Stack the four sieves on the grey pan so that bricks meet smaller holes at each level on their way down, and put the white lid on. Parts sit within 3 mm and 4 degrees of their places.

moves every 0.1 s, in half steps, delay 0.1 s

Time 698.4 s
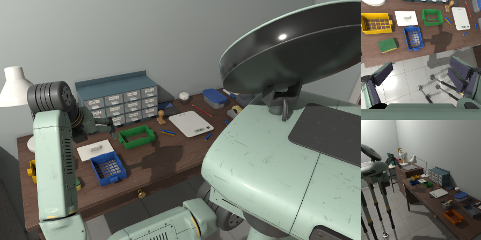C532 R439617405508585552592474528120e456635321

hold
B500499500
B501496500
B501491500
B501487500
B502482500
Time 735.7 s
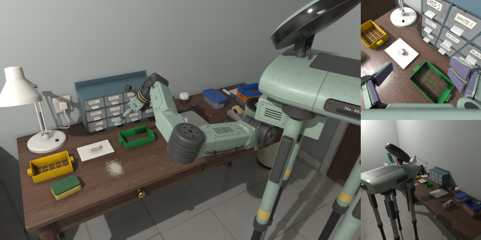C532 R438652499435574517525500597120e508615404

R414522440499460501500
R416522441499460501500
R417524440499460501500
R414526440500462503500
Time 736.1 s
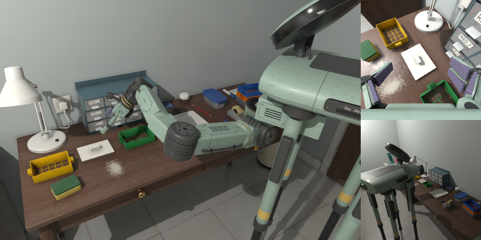C532 R421656486433574497496500600120e504616408

R416528441500462503500
R414528440499460501500
R414526440499464501500
R411528437499468501500
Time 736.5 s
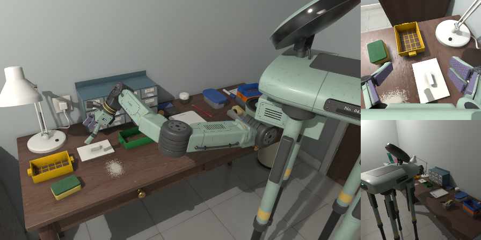C532 R403662474436573478469500595120e499619416

R414528440500476503500
R420526448501482501500
R432520456500490503500
R446518465499496501500
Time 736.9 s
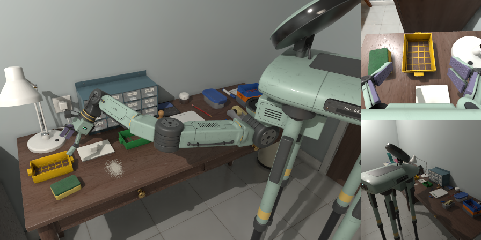C532 R385667461441573466450500587120e494624428

R459512474499498501500
R474508485
R486504495
hold
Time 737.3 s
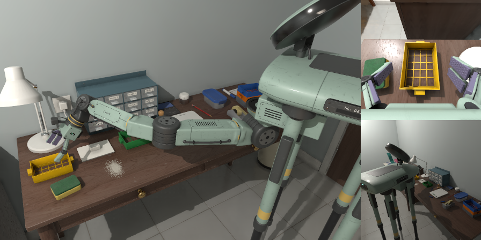C532 R376670454442573464448500585120e492627434

hold
hold
hold
R500512497
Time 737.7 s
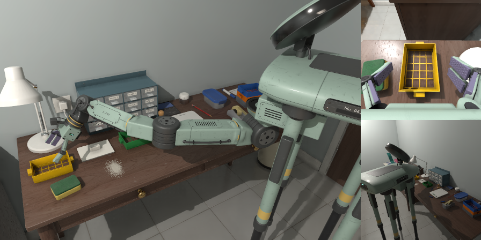C532 R375670454442573464448500586120e492627435

R498526496
R497538495
R498540496
R500544497
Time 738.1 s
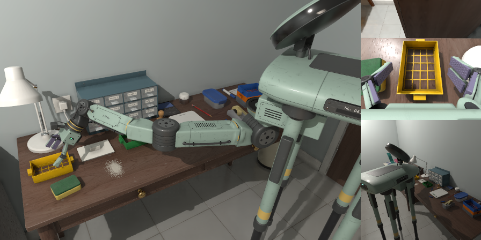C532 R375675453441573464448500586120e492629434

R501542499
R500534500
R500526500
R500516500
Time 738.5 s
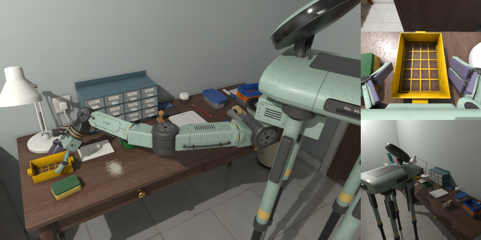C532 R375683453441573464448500586120e491633434

hold
hold
hold
R500500500501500499477
hold
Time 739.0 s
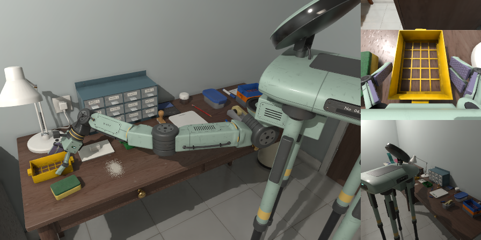C532 R375685453442573464448500586120e491634434

hold
hold
hold
hold
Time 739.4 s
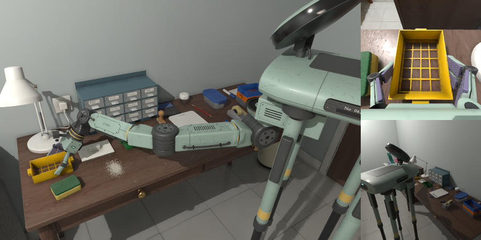C532 R375685453442573465448500586105e491634434

hold
hold
R500494500
R500484500
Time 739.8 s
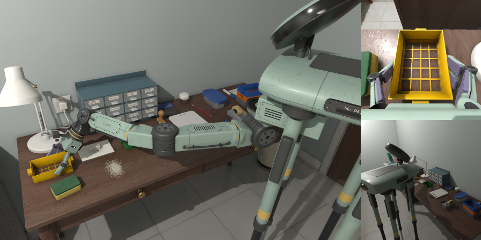C532 R375685453442573465448500586105e491634434

R500468500
R500452500
R500444500
R500446500
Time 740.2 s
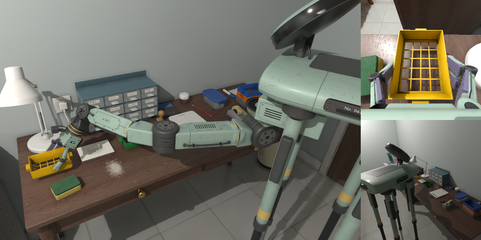C532 R375677453442573465448500586105e492631434

R500456500
R499468499
R500480500
hold
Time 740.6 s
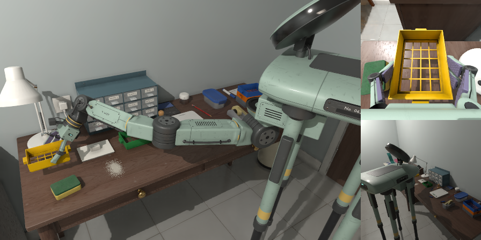C532 R375669453442573465448500586105e492627435

hold
hold
R500500500
R501498501
R510494506
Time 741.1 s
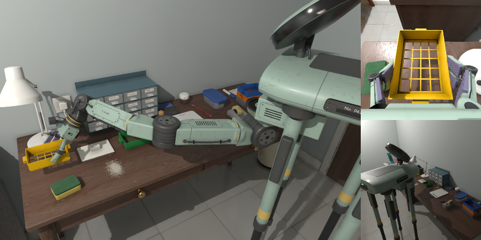C532 R375669453442573465448500586105e492626434

R523490513501502501500
R541482523500504500500
R554476532500506500500
R570468541500510500500
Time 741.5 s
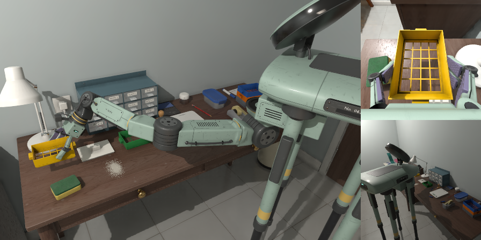C532 R381666457441573466450500587105e493625430

R584464547501516499500
R590460553500526497500
R594458557500532497500
R593462555500536497500
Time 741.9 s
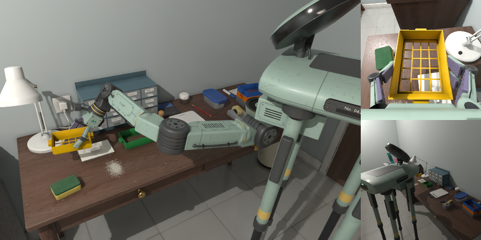C532 R399659467436573475463500593105e498619418

R593464555501540499500
R590468556500540500500
R591470557500540500500
R591474557500540497500
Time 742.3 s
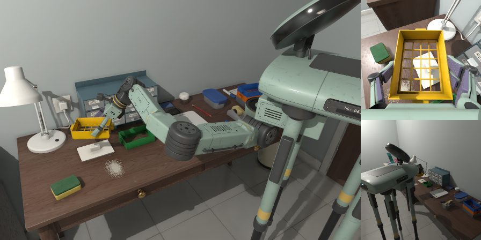C532 R418651479431573494490500600105e506615406

R593476558500542497500e528486469
R596480558501542499500
R596484558500542500500
R597488559500542500500
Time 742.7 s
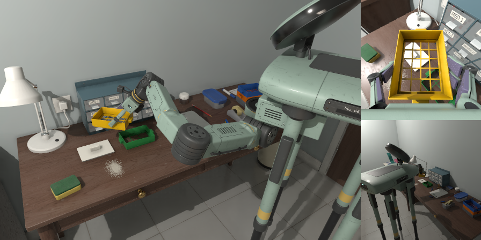C532 R437647490433573513519500598105e511612400

R596492561499542499500
R597496559500542497500
R597498559501542499500
R597498562501542499500
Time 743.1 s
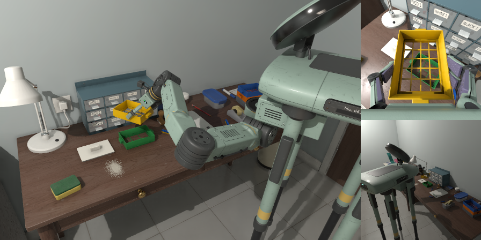C532 R457646502440573532547500588105e514613396

R594498560500540500500
R594498562501540499500
R597498565501542499500
R594498562500542500500
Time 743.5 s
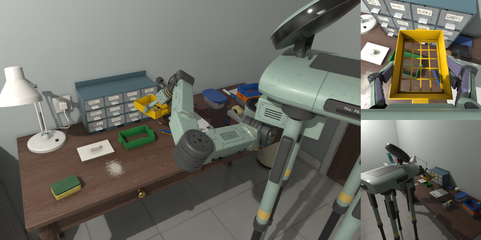C532 R477645515451573548570500571105e513616396

R594498562500542500500
R593498564501542499500
R595498565501542499500
R590498564500540500500
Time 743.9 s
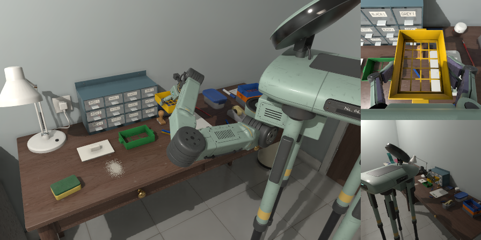C532 R497645528468573560588500547105e508617402

R593498564500540500500
R595498565501542499500
R590498564501540499500
R592500565500540500500
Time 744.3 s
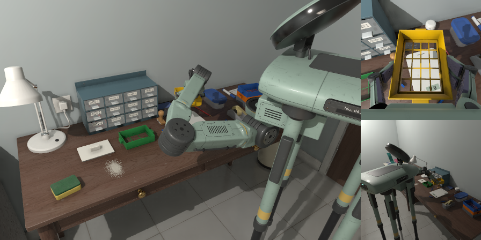C532 R516645541486573566598500520105e501617414

R593500567500542500500
R590498567500542500500
R589496566501540499500
R590498567501540499500
